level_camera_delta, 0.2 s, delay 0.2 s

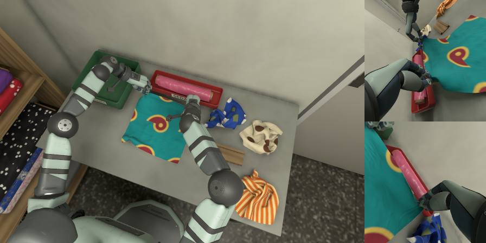R 30 840 449, 3 99 16, 13 -17 98, 0, tips 11 37 105, 15 44 106, 3 42 106, -10 39 102. L -181 838 527, 9 100 0, -99 9 9, 0, tips 13 -37 103, 18 -49 105, 3 -47 104, -11 -44 102. Base. Camera 957, -1 91 41, 100 1 0

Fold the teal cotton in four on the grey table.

R501503503500500500500t503518492i501488495m501494496r500500500 L502502503500500500500t500492497i499508497m500501500r500500500 B500500500
